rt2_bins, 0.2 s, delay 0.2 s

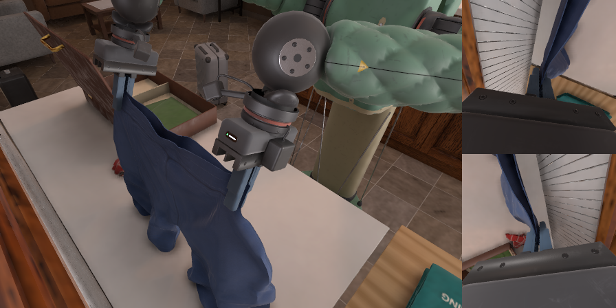R 959 -133 415, 39 0 -92, 92 -1 39, 5. L 961 216 417, 39 0 -92, -92 0 -39, 3. Base. Camera 1146 394 736, -52 -53 -67, -72 69 1

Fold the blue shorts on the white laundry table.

0 107 128 106 128 123 128 240 106 128 106 128 123 128 255 128 128 128
